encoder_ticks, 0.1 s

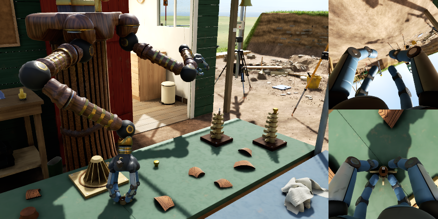R joints 77 89 -131 116 44 -68 -97, 511 -574 30, 15 -40 -90, -89 35 -30, 43, tips 0 -31 179, 31 0 179, 0 32 179, -31 0 179. L joints 2 64 86 122 -27 -79 -133, 430 849 307, 38 66 -64, -92 34 -20, 48, tips 0 34 179, 34 0 179, 0 -34 179, -34 0 179. Torso joints 398. Base. Camera 1078 -1436 769, -38 87 -33, 92 40 0
2923,3062,556,3364,2544,1279,939,43,0,-31,179,31,0,179,0,32,179,-31,0,179,2072,2782,3025,3433,1740,1146,538,48,0,34,179,34,0,179,0,-34,179,-34,0,179,398,0,0,2048

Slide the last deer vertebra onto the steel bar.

2922,3060,555,3362,2541,1280,940,44,0,-32,179,32,0,179,0,32,179,-32,0,179,2072,2783,3024,3433,1738,1145,538,49,0,34,179,34,0,179,0,-34,179,-33,0,179,397,0,0,2048
